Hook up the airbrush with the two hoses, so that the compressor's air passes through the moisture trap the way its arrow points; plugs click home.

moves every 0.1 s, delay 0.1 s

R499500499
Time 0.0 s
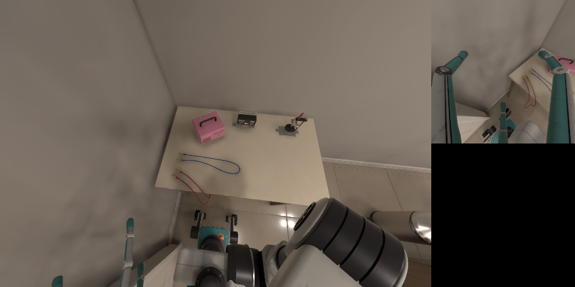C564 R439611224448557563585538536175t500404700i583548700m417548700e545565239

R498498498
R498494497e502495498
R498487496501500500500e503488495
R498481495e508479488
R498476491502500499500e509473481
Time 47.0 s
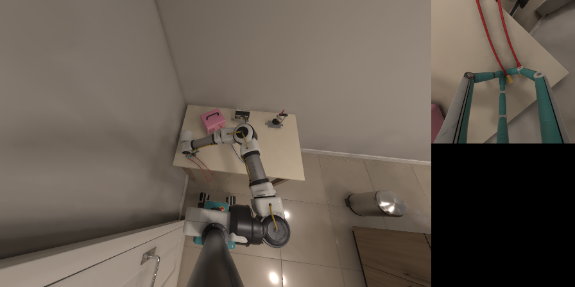C564 R454768352497600501400497498002t500498698i512508699m494501699e536654331

hold
R499500500
R499496500
R499488500
R499480499t500518493i474483488m526487487
R500475498t500514495i479486491m522490490
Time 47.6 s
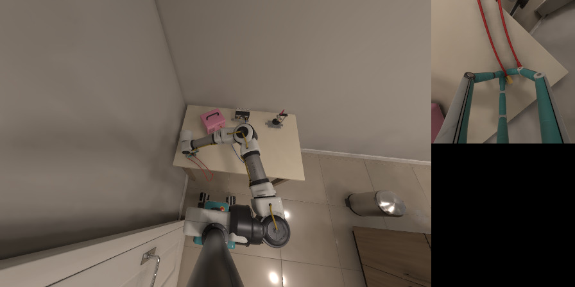C564 R454766352497600501400497498002t500498697i511509699m494501699e536652331

R500476499
R499483499t500514494
hold
hold
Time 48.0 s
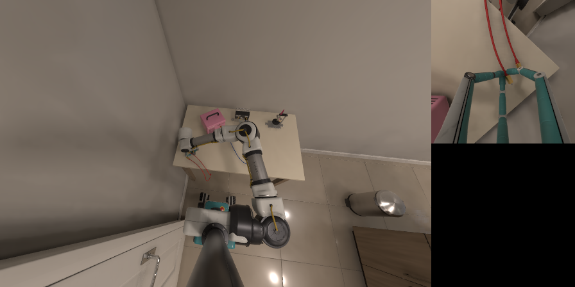C564 R454759352497600501400497498003t500498698i512508699m494501699e538648331

hold
hold
hold
hold
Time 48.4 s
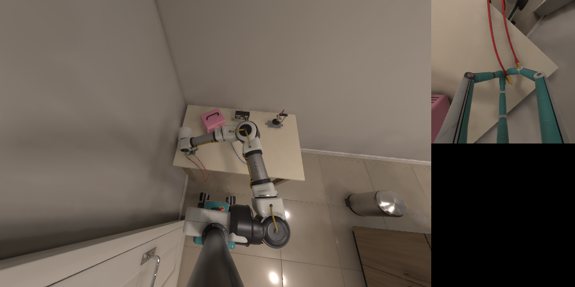C564 R454759352497600501400497498003t500498698i512508699m494501699e538648331

hold
hold
hold
hold
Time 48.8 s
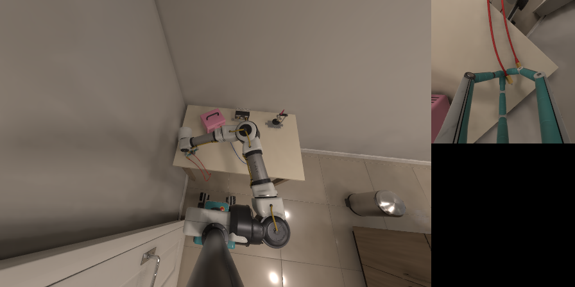C564 R454759352497600501400497498003t500498698i512508699m494501699e538648331

hold
hold
hold
hold
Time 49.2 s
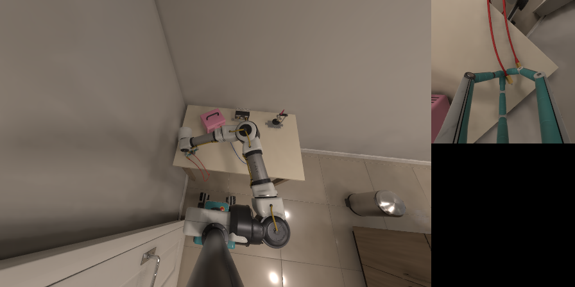C564 R454759352497600501400497498003t500498698i512508699m494501699e538648331

hold
hold
hold
hold
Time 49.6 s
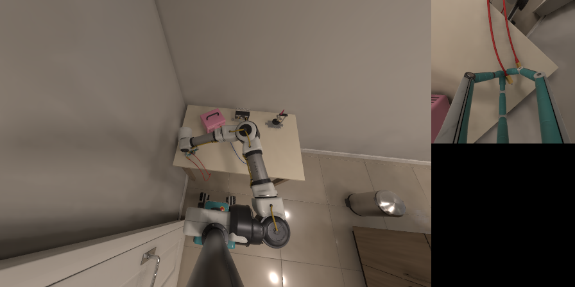C564 R454759352497600501400497498003t500498698i512508699m494501699e538648331

hold
hold
hold
hold
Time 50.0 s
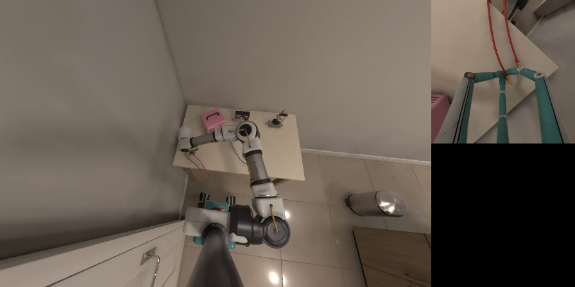C564 R454759352497600501400497498003t500498698i512508699m494501699e538648331

hold
hold
R501497500500501500500e499498500
R508490503501502500500e509491500
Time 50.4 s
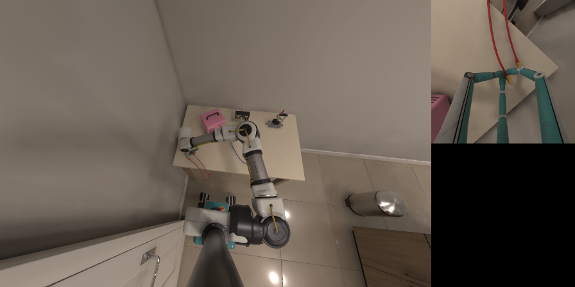C564 R454759352497600501400497498003t500498698i512508699m494501699e538648331

R518482508502504502500
R532476512507508505500
R543475514512512509500e559469497
R548477513517515512500e567473494
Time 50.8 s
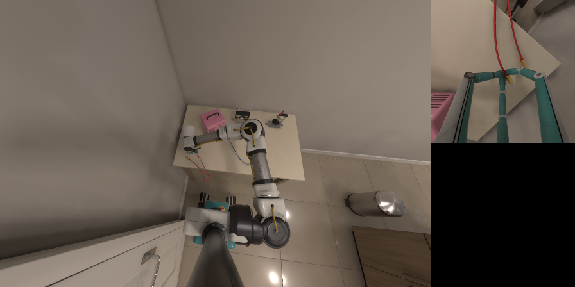C564 R462753356494600507400494505003t500498698i512508699m494501699e551641331

R549481511519516514500e570485491
R547486509520516515500
R546489510520517515500
R547490511517519514500t500515494i477485490m523489489
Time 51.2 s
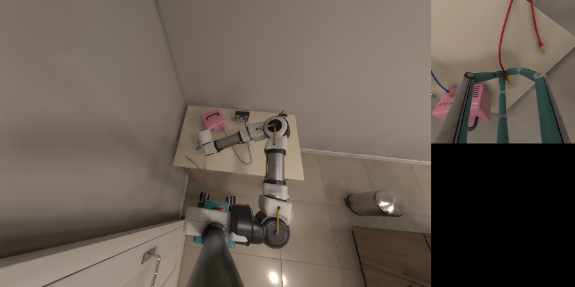C564 R478748363481593533406474521003t500498698i512508699m494501699e576640328

R548490515514520513500t500518492i474483488m526487487e562528481
R550491518508522510500t500516493i477485489m524488488e554520479
R551492521503522508500t500514494i479486491m522490490e545512479
R552492523499523507500e539505479
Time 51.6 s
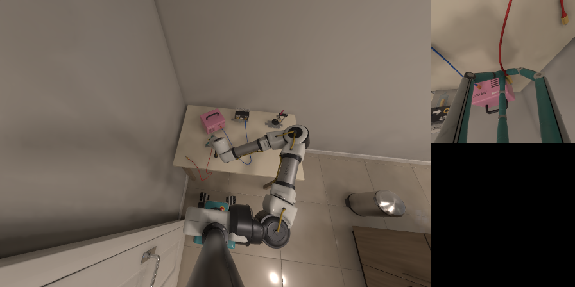C564 R496743370479583551419456538002t500498698i512509699m494501699e596647321

R552493525498523506500e533501480
R552494526494522504500e526494483
R550495528489521502500e515486487
R547495531482519500500e504477494
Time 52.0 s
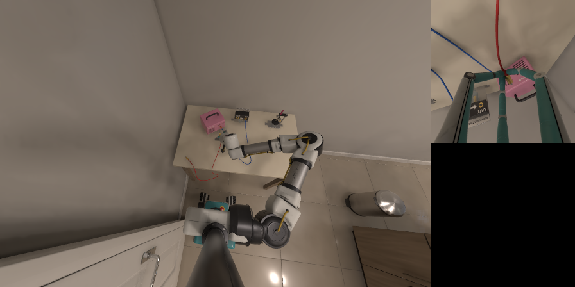C564 R515741379487585552436453561003t500498698i512509699m494501699e605645315

R543494533478517499500t500515494i477485490m523489489e490474502
R540496535475515498500t500518492i474483488m526487487
R538497537474513498500t500520491i471482486m529485485
R536498543476509498500t500521490i470481485m530485484
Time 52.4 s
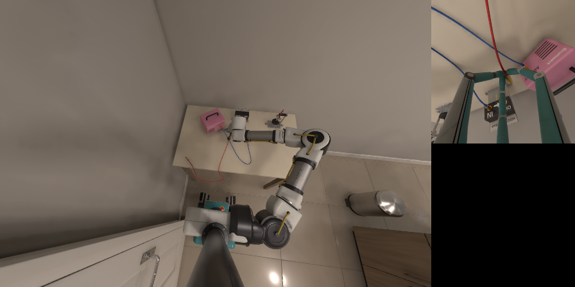C564 R532741391498596528451474583002t500498698i511509699m494501699e599638317

R532499546480506498500
R522500539487503499500
R513501529t500517493i475482488m527487487
R506500515t500519491i472481486m529486485
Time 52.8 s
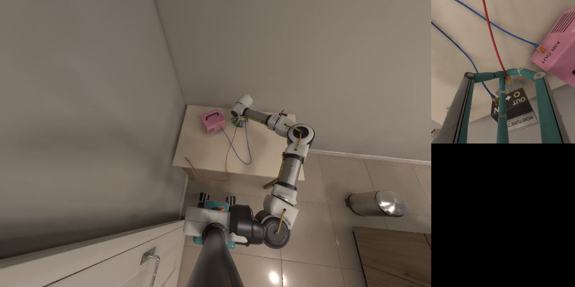C565 R543741404500600505457495590002t500499697i511509699m494501699e588644323

Rt500513495i480485491m522490490
hold
hold
Rt500514494
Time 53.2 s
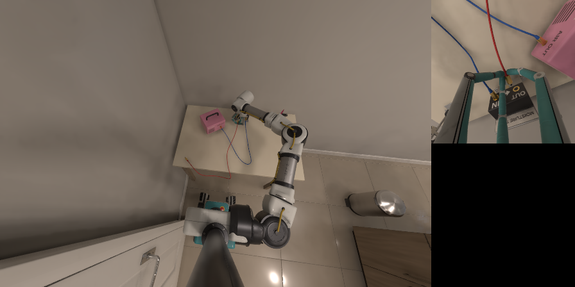C564 R544741407500600505457495590003t500498698i511509699m494501699e587644324

hold
hold
hold
hold
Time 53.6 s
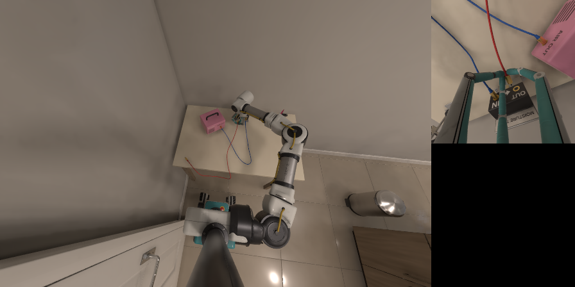C564 R544741407500600506457495590003t500498698i511509699m494501699e587644324

hold
hold
hold
R497498504499496500500
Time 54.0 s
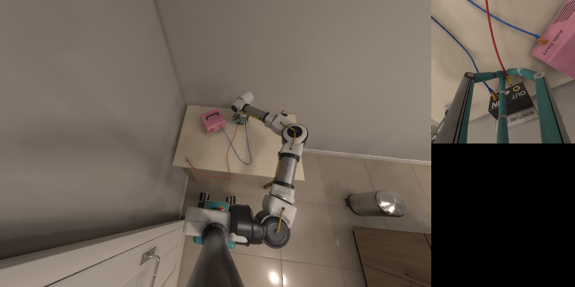C564 R544741407500600506457495590003t500498698i511509699m494501699e587644324

R496497509499494500500
R496498512499494500500
R498498511500497500500
R499497509505499499500e497498501
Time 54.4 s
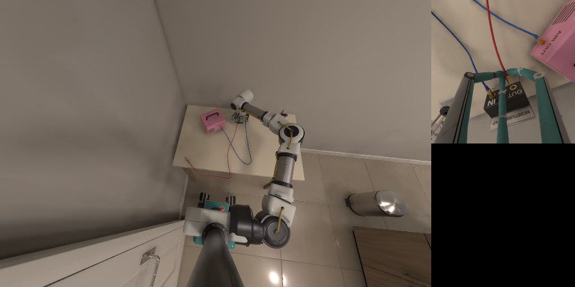C565 R544741410500600504452496587003t500498698i511509699m494501699e582647326

R499497507509500498500
R499497505512500498500
R499496506513500499500t500517493i476485489m525489488
R500497508512500499500t500520492i472484487m526489487
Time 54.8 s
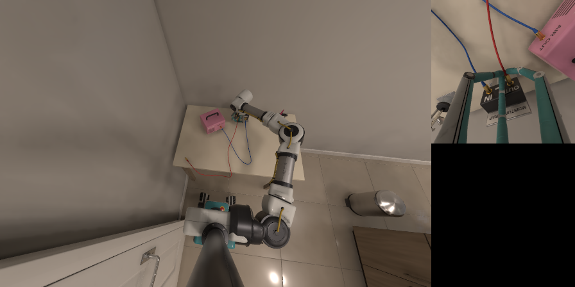C564 R544741414502599514451489586003t500496698i513506699m496497698e586643325

R500497510510500499500t500523490i469484485m528490485
R500497512507500500500
R500497513
R500497513
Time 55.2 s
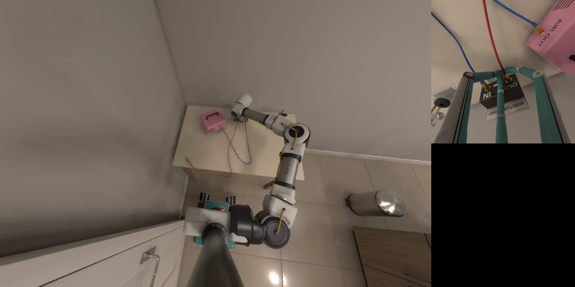C564 R544741416502597523451481585006t500494699i513502699m494494698e588643325

Rt500525489
hold
hold
hold
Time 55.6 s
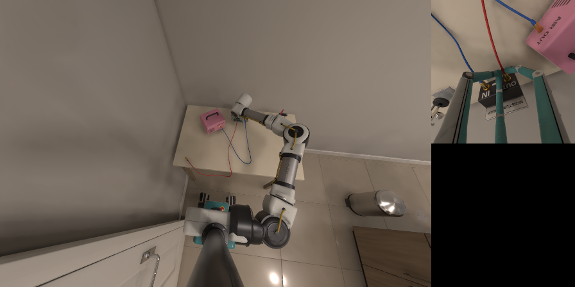C564 R543741417502597524451480585008t500493699i513502699m494491698e588643325

R500498502
R499498496501500500500
R499498492
R499498490i469485485m531492485e506495497
R498497491t500522490i471482485m531492485
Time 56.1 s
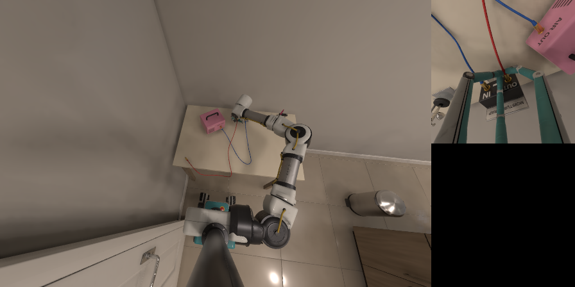C564 R543741414502597525451479585004t500497698i512506699m493495698e590642322

Rt500521490i470482485
hold
hold
R500499498i475482487
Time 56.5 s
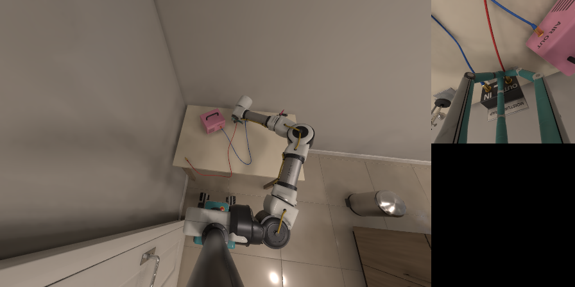C565 R543740413502597525451479585000t500499697i507508698m493496698e591641322

hold
hold
hold
hold
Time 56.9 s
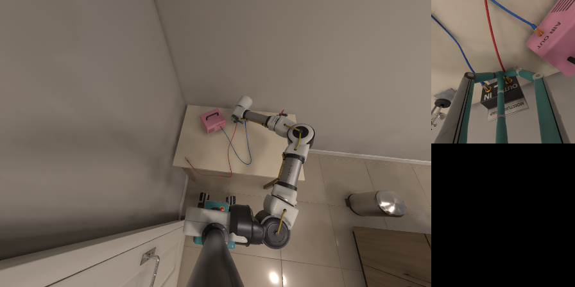C565 R543740413502597525451479585000t500499697i507508698m493496698e591641322

Rt500519491i476482487m529489485
Rt500509495i485487492m519495491
Rt500492501i500496499m501505499
Rt500482502i510502501m489512501
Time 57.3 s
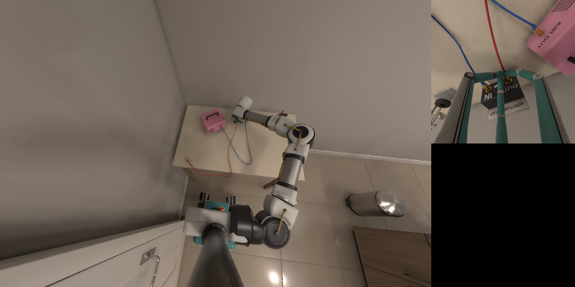C565 R544740413502597525451479585001t500498697i507507697m492496698e591641321

Rt500482503i512503502m489512502
Ri512505503m492510502
Ri504502501
hold
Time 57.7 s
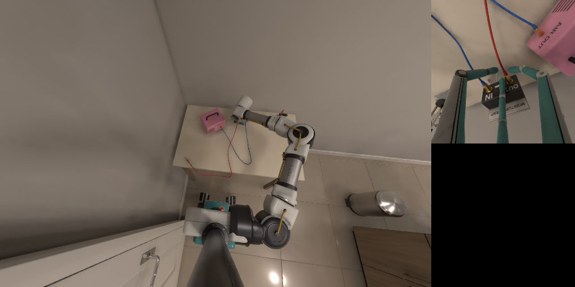C564 R544740413502597525451479585027t500480700i519510700m484507699e591641322

Ri499500500m498504501
R498499498m497504501
R498498497m497505501
R498497495
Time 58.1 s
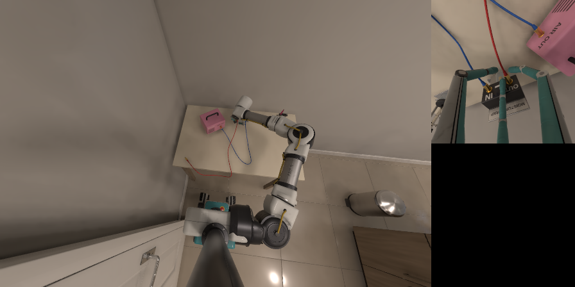C564 R543740412502597525451479585028t500480700i518510700m483509700e591641322

R499494493m498504500
R498489491m499501500
R497483489m501498500
R493479483
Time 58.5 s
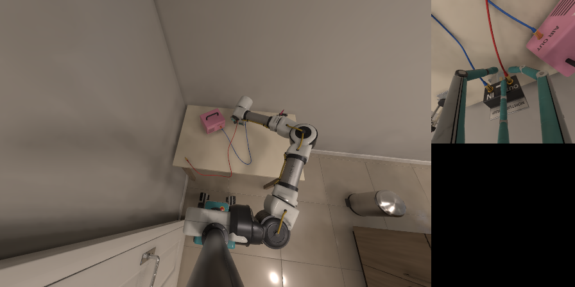C564 R543737410502597525451479585029t500480700i518510700m481512700e593638320

R486477476501500500500
R472479465505498501500e512482489
R461483457509495502500e514482487
R453489453513492503500e515490488
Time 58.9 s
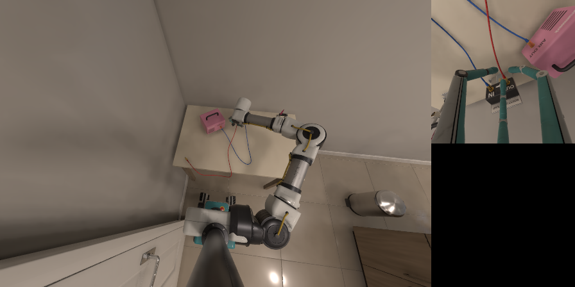C564 R535730399501595531449474582028t500480700i518510700m482511700e598632316

R450496453515490504500e515501491
R448501456516488505500e513510495
R446504457516487506500
R445506458513486505500
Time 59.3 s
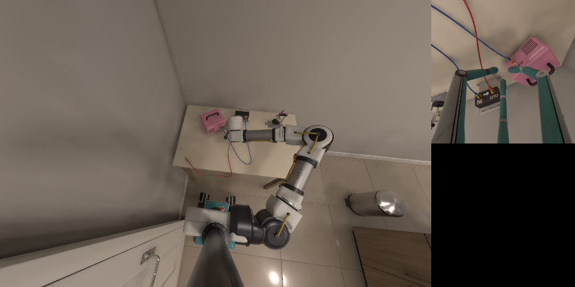C564 R516729385491587548441456568028t500480700i518510700m482511700e601634315

R444508460509485504500
R443509462505484502500e482515514
R443511463502484500500
R444513464500484498500
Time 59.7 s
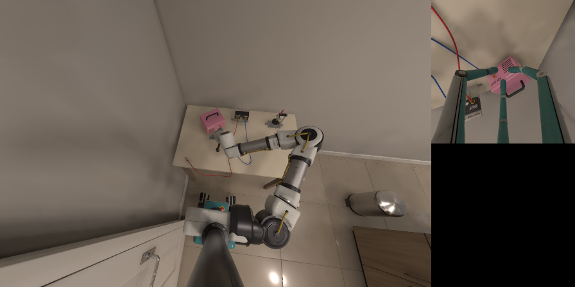C564 R495733371478583552431449552028t500480700i518510700m482511700e595640320

R444516465498485497500
R445517467493485495500e452499518
R445518469488486492500e443488518
R447518472484487489500
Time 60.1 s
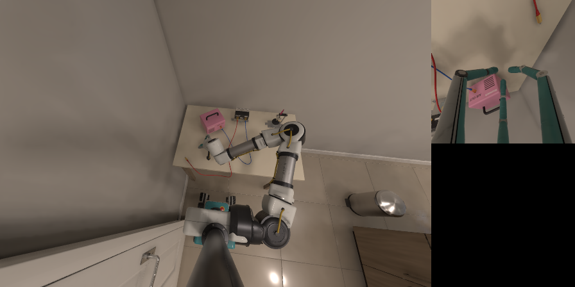C564 R476739358475587542419457541028t500480700i518510700m482511700e577640327

R448519474481489486500
R450524475479490485500
R450526475479491485500
R451532474482493487500
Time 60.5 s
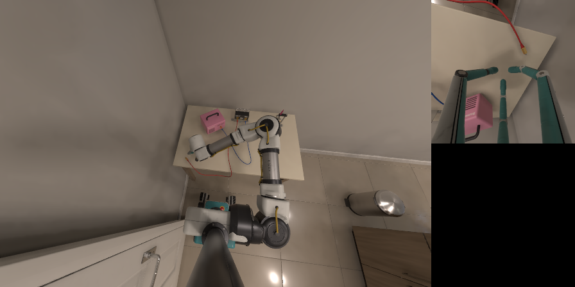C564 R459750348488598517409482537028t500480700i518510700m482511700e551639331

R455535474486495489500
R467532479491498493500
R480524486
R492513493
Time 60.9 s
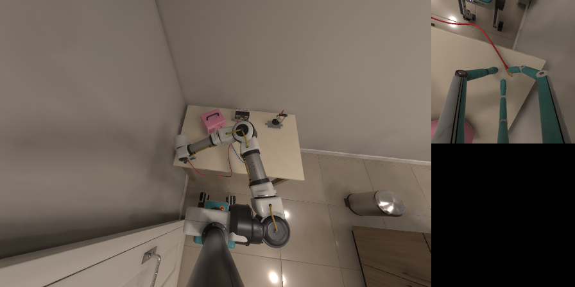C564 R448761339498600502406497535028t500480700i518510700m482511700e533649330

hold
R500500499
hold
hold
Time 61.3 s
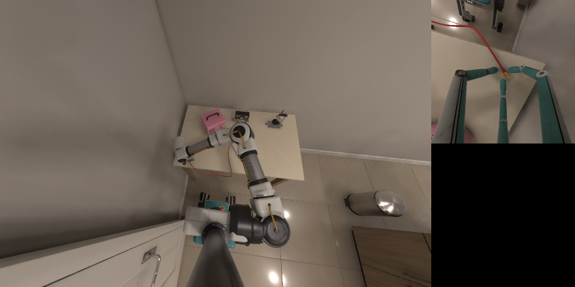C564 R447763339498600503406497535028t500480700i518510700m482511700e531650330

hold
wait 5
R501505502
R501510504
R501514504
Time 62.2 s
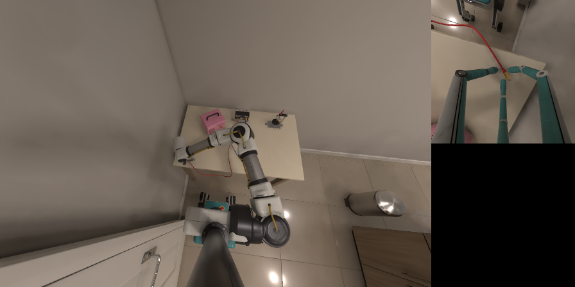C564 R447765340498600503406497535028t500480700i518510700m482511700e531651330

R500514502e501519501
R499512500e503520501
R499509499t500503500i497499500m503498500e504520501
R500506499t500506500i495497500m505497500
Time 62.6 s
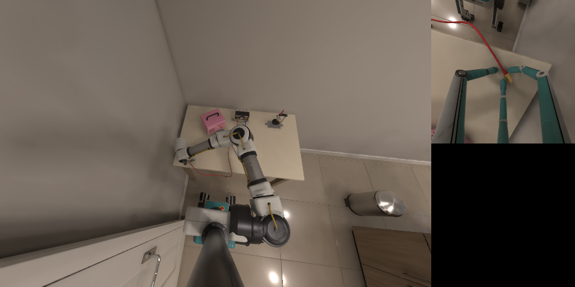C564 R447769340498600503406497535027t500480700i517510700m483510700e532657330

R500503499m505497500
R499503499t500505500i495497500m505497500
Rt500505500i495497500m505497500
Rt500505500i499500500m502499500
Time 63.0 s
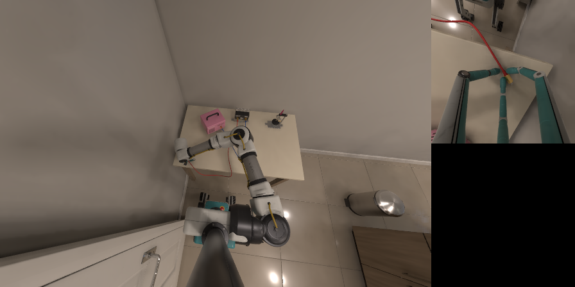C564 R447769341498600503406497535014t500487699i513506700m488506700e532659331

R499503499t500505500m501500499
Rt500505500
R499503498t500505500
Rt500507497i488494496m513494496
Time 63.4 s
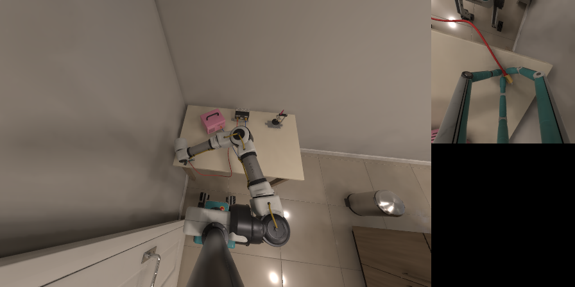C564 R447769341498600503406497535011t500492700i513507700m488506700e532659331

Rt500514494i477486490m524487490
Rt500523489i468481484m532483484
Rt500521490i469482485m527487486
hold
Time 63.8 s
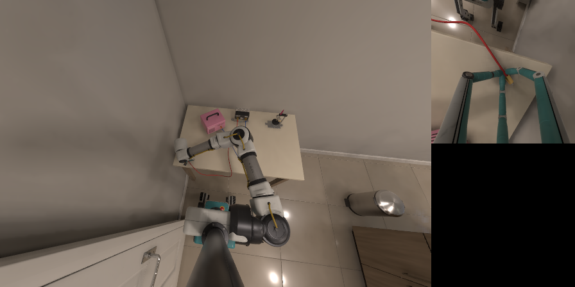C564 R447770340497600503406497535002t500495698i511506698m496500697e532659331

R500503500
hold
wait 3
R500500500
R500496500
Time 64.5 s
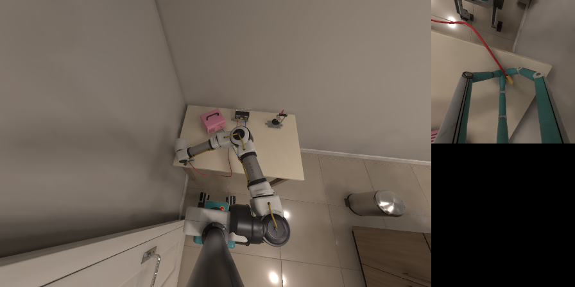C564 R447770340497600503406496535002t500495698i511506698m496500697e532659331

R499488500
R499481499t500517493i474484488m521490490
R499476498t500513495i479486491m516493493
R500476499
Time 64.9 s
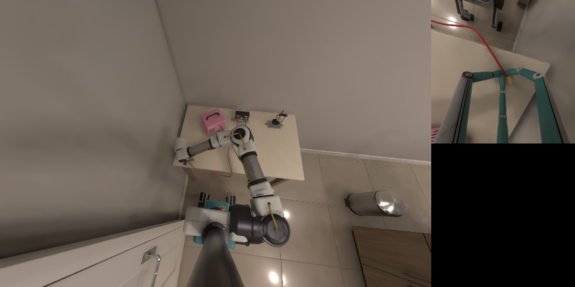C564 R447766340497600503406497535002t500495697i510508699m496500697e533656331

R500483499
R499491499
hold
hold
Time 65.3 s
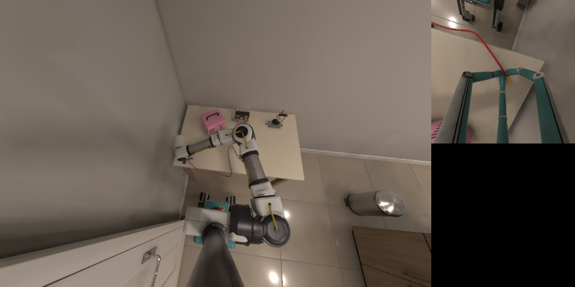C564 R447760340497600503406497535002t500495698i510508699m496500697e534654331

hold
hold
hold
R511492502
R523485506e524487503
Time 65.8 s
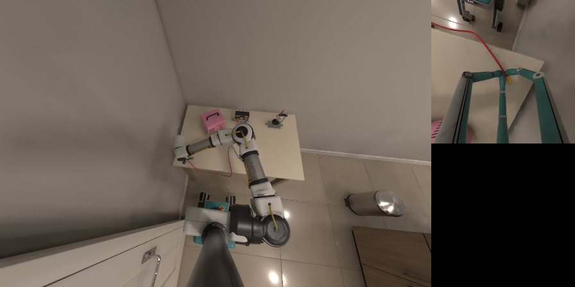C564 R447760340498600503406497535002t500495698i510508699m496500697e535653331

R541478510503502502500e545479504
R553476511505505504500e559476502
R562477511508506506500e573475499
R565480510510507507500
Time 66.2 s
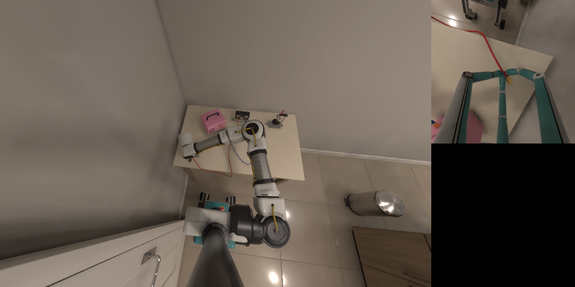C564 R462752344495600507408492538002t500495698i510508699m496500697e555644331

R565484509511508507500
R565486508511509506500
R564487509510509505500e571494478
R564488510509509503500e567495475
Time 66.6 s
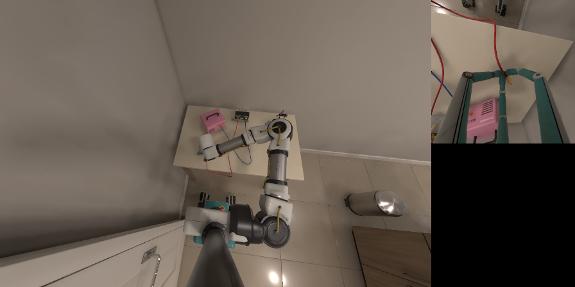C564 R485747349487597522413479545002t500495698i510508699m496500697e582641326

R564490511507510501500e560497473
R563490512505511500500e555497471
R563493512504511499500e552497469
R564493513503511499500e549496466
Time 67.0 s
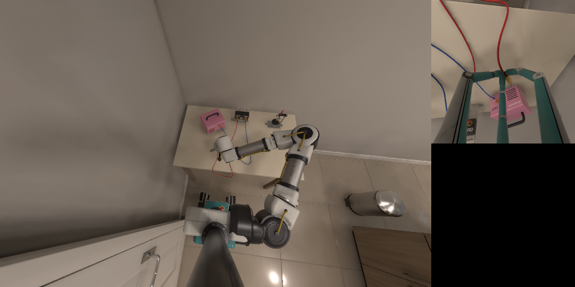C564 R508744355488594531420472553002t500495698i510508699m495500697e602640317

R564492513502512498500
R564493513501512498500
R563493514502512498500e542508463
R563494514504512498500e541516461
